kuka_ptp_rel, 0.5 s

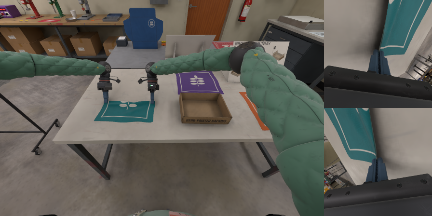R joints 92 12 -114 75 -51 87 -35, 761 66 20, -57 1 -82, 82 -2 -57, 2. L joints 98 44 -123 82 -62 94 -61, 769 374 20, -57 1 -82, -82 2 57, 2. Torso joints 646. Base. Head 0 45. Camera 147 4 586, 70 0 -71, 0 -100 0

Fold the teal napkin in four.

R: PTP_REL {A1 -0.04, A2 -0.11, A3 0.03, A4 -0.17, A5 0.00, A6 0.04, A7 -0.03}
R: GRIP(2.5)
L: PTP_REL {A1 -0.06, A2 0.03, A3 0.01, A4 -0.20, A5 -0.06, A6 0.05, A7 -0.19}
L: GRIP(2.6)
